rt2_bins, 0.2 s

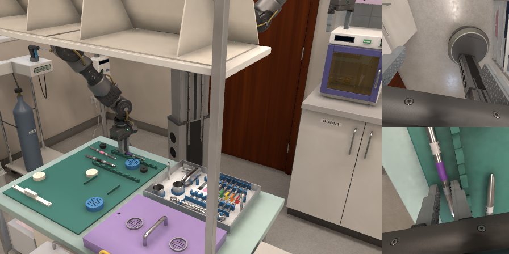R 79 -465 21, 0 0 -100, 40 -92 0, 18. L 399 412 510, 0 0 -100, 0 -100 0, 110. Base. Camera 1314 -957 760, -75 50 -43, 55 83 1

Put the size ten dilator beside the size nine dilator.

0 128 128 128 128 128 128 255 128 128 128 128 128 128 0 128 128 128
